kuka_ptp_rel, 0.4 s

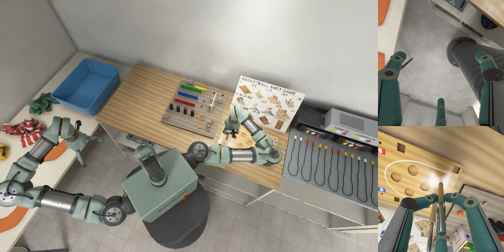R joints 103 131 -94 133 -136 124 116, 110 -532 131, 1 0 -100, 92 39 1, 14, tips 0 -15 146, 14 7 146, -12 8 146. L joints 120 46 -92 114 -105 123 -63, 399 213 329, 0 0 -100, 0 -100 0, 142, tips 0 82 147, 71 -41 147, -71 -41 147. Torso joints 426. Base. Camera -222 23 1277, 39 -28 -87, -59 -81 0

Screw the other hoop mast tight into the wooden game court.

R: PTP_REL {A1 -1.63, A2 -0.45, A3 4.14, A4 0.20, A5 1.48, A6 2.23, A7 -0.78}
R: GRIP(15.4)
L: PTP_REL {A1 0.02, A2 0.11, A3 0.01, A4 0.09, A5 0.01, A6 0.00, A7 0.00}
